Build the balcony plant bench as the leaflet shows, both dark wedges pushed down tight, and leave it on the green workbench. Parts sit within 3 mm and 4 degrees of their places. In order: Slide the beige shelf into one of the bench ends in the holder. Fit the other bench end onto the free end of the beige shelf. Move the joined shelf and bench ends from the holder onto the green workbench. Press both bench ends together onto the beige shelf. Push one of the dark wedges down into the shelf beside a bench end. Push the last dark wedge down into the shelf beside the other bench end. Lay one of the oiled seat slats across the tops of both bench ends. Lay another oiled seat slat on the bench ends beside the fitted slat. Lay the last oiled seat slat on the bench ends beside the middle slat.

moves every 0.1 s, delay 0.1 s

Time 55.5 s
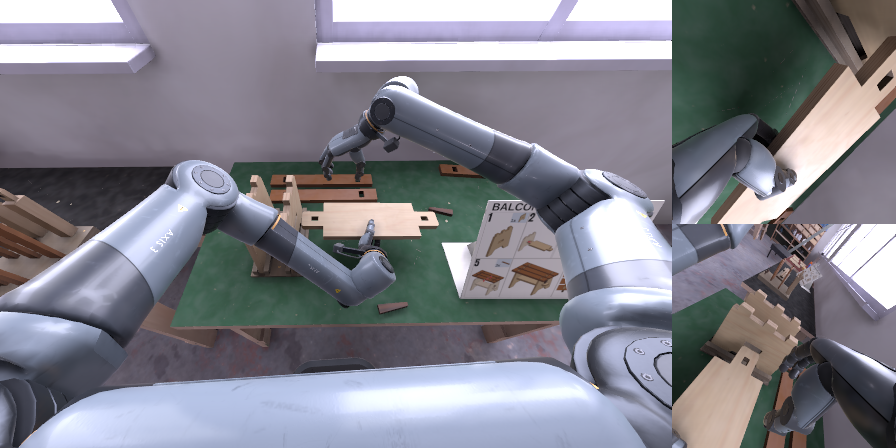C554 R499599367502600503400501507060t517509624i527584625m506585624r484585621e587562308 L523636347522501597507400499012t518468623i525439624m506440624r486441621e446563309

R486495500499493501500
hold
hold
hold
hold
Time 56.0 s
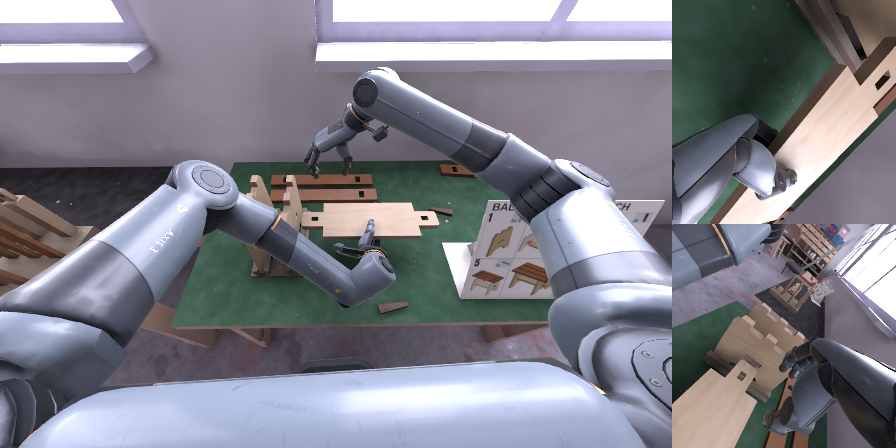C554 R494598368500600501400500498060t517509624i527584625m506585624r484585621e583562310 L523636347522501597507400499012t518468623i525439624m506440624r486441621e446563309

hold
L496499500502500500500
L492499500
L491500499503500500500
L491500499
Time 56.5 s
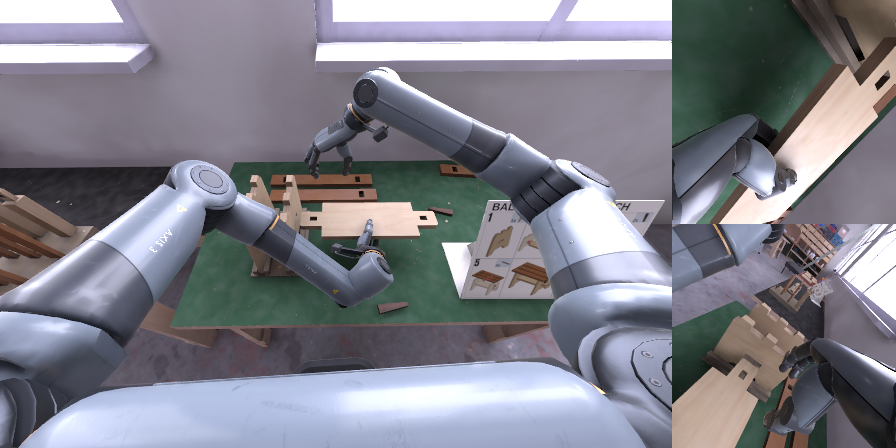C554 R495598368500600501400500498060t517509624i527584625m506585624r484585621e583562310 L521636347522499597508400498012t518468623i525439624m506440624r486441621e444563309

L495499500502500499500t501474490
L498499500
hold
R500499499
hold
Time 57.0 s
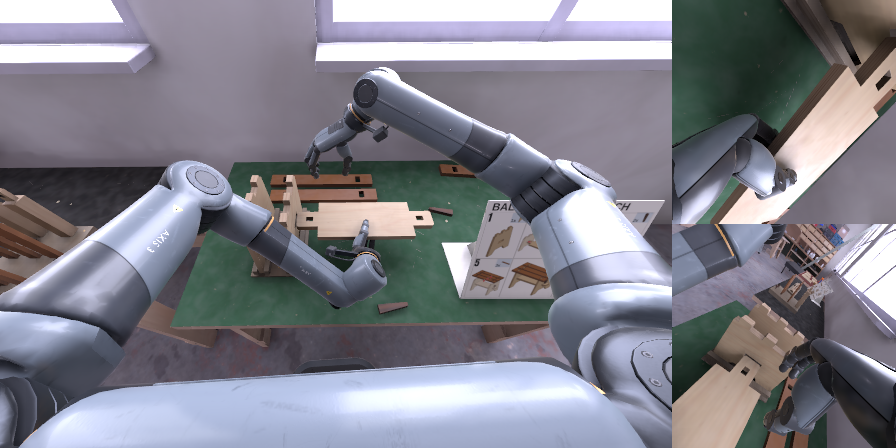C554 R495598368500600501400500498060t517509624i527584625m506585624r484585621e583562310 L519637347522497597507400496012t518468623i525439624m506440624r486441621e443563309

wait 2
L498499500
L497499500
L496499499
L495499499
L495499499
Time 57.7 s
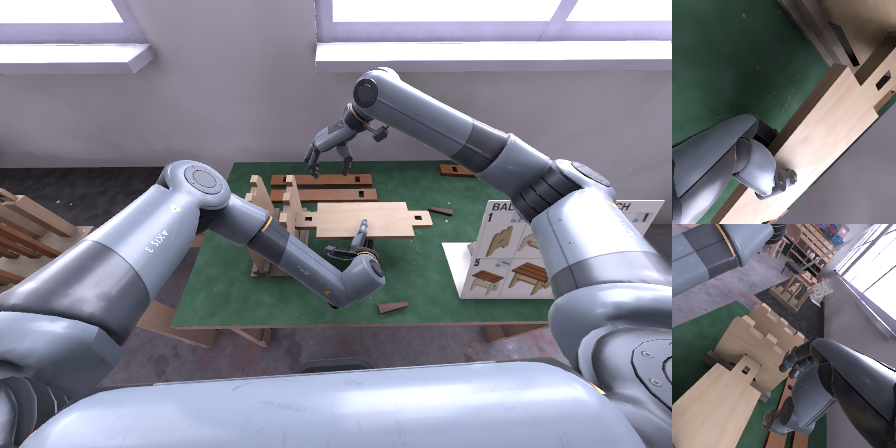C554 R495598368500600501400500498060t517509624i527584625m506585624r484585621e583562310 L517637347522497597507400496012t518468623i525439624m506440624r486441621e442563309

L496499499
hold
L499498500
hold
hold
hold
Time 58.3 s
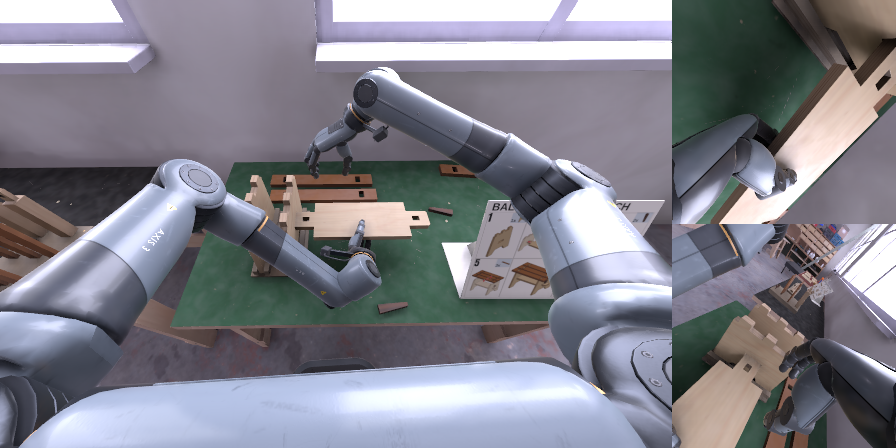C554 R495598368500600501400500498060t517509624i527584625m506585624r484585621e583562310 L516637347522497597507400496012t518468623i525439624m506440624r486441621e441562309

L496499500
L491499500
L487499499
L485499499t500474490i499516494m500511495
L483499499
L483499499
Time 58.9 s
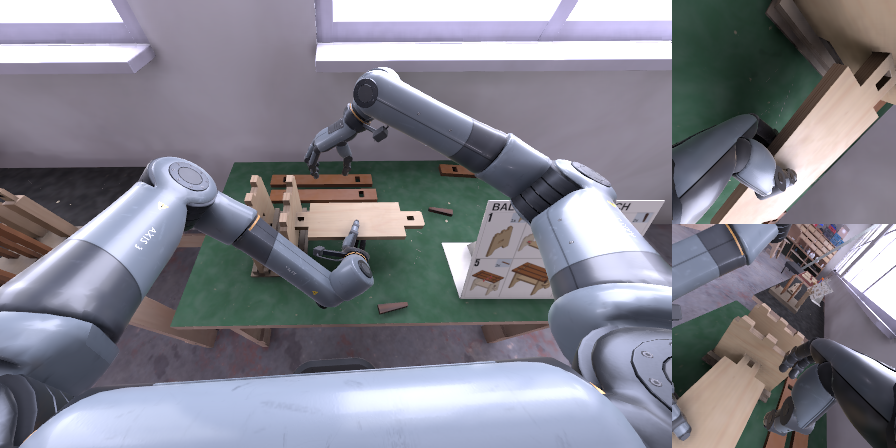C554 R495598368500600501400500498060t517509624i527584625m506585624r484585621e583562310 L510637347522497597507400496012t517468623i525439624m506440624r486441621e435561309

L485498499
L486498500
L487499499
L489499500
L494499499
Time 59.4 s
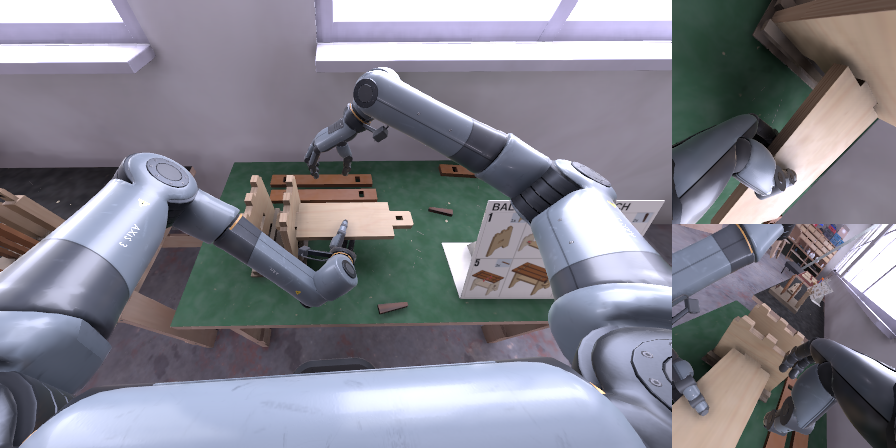C554 R495598368500600501400500498060t517509624i527584625m506585624r484585621e583562310 L502637346522497597507400496012t517468623i525439624m506440624r486441621e429559308

hold
hold
hold
hold
R485500495t500502500i500498500m500497500r500497500
R469501491t500505500i500496500m500495500r500495500
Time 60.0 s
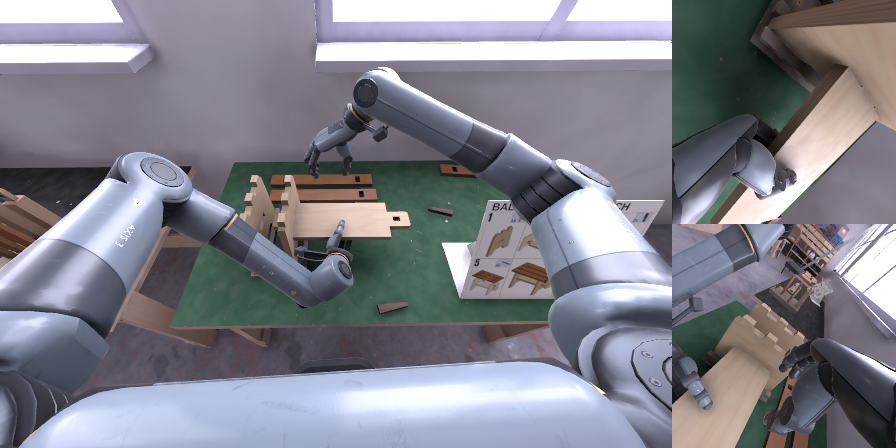C554 R494598367500600501400500499060t517509624i527584625m506585624r484585621e582562311 L501637346522497597507400496012t517468623i525439624m506440624r486441621e429559308

R457501488t500501500i500500499m500499500
R453501487t500507500i500496500m500498500e473499510
R452501486500500501500t500501500i500498500m500498500e471497510
R453501486t500506499i500496500
R452501485t500499500i500499500
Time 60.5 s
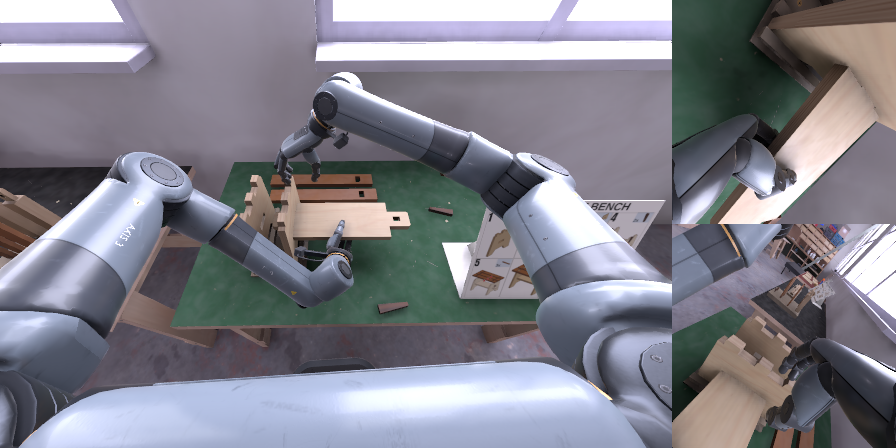C554 R471599361500600501400500498050t517514624i527580625m506581624r484580621e567561316 L501637346522497597507400496012t517468623i525439624m506440624r486441621e429559308

R452501485
R453501486i500501500
R455501487
R463500489
R473501491
